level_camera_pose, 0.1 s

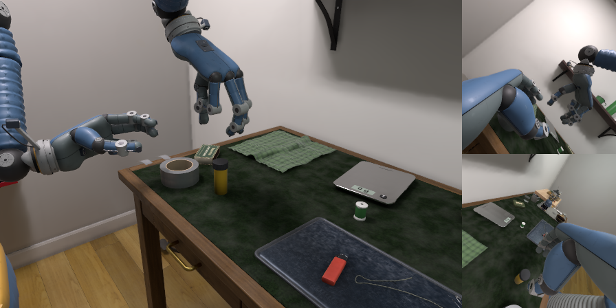R -30 270 837, 0 100 0, 72 0 -69, 90, tips 27 17 198, 41 133 200, 11 132 199, -18 65 106. L -232 308 819, 98 2 -18, -18 14 -97, 75, tips 27 -24 198, 42 -125 200, 12 -126 199, -18 -65 106. Camera 482, 0 40 92, 100 0 0
R492567459500600500572500431090t500500500i500500500m500500500r500500500 L442577455598502482482514403075t500500500i500500500m500500500r500500500

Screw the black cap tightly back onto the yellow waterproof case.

done
